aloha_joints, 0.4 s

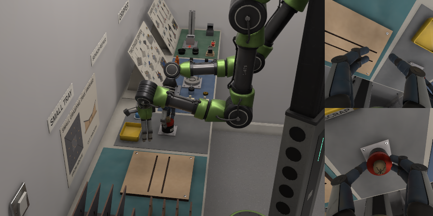R joints -37 21 65 36 -76 102, 469 140 56, 2 -6 -100, 32 -94 6, 47, tips 0 -32 144, 12 31 146, -12 32 146. L joints 29 -6 110 34 -89 114, 419 349 120, -5 4 -100, 75 -66 -7, 44, tips 0 31 145, 12 -30 146, -12 -30 146. Torso joints 792. Base. Camera -559 1462 1170, 53 -66 -53, -78 -62 0
[0.502, -0.111, 1.916, 0.587, -1.561, 1.989, 0.35, 0.000, 0.031, 0.145, 0.012, -0.030, 0.146, -0.012, -0.030, 0.146, -0.646, 0.365, 1.135, 0.620, -1.326, 1.783, 0.37, 0.000, -0.032, 0.144, 0.012, 0.031, 0.146, -0.012, 0.032, 0.146, 0.792, 0.000, 0.000, 0.000]

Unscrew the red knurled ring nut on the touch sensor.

[0.502, -0.107, 1.911, 0.586, -1.561, 1.990, 0.35, 0.000, 0.031, 0.145, 0.012, -0.030, 0.147, -0.012, -0.030, 0.147, -0.671, 0.628, 0.702, 0.431, -1.820, 0.738, 0.26, 0.000, -0.005, 0.135, 0.012, 0.010, 0.140, -0.012, 0.010, 0.140, 0.792, 0.000, 0.000, 0.000]
